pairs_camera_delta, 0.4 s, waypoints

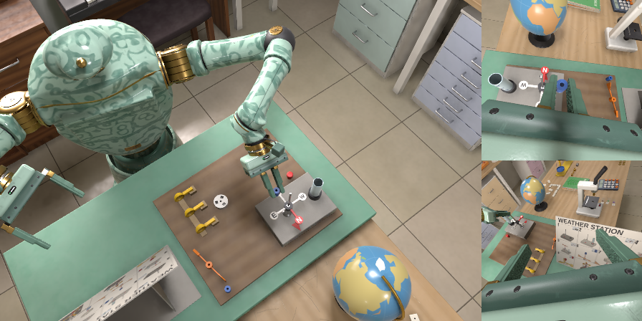R -372 120 812, 77 54 34, -41 82 -40, 110. L 95 81 1047, 36 87 32, -88 44 -19, 17. Camera 1201, -4 -45 -89

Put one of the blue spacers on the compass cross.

R: position x=+0 y=+0 z=+0 | L: position x=+37 y=-3 z=-7 rotation rx=+0.2 ry=+1.2 rz=+2.0 grip=-9
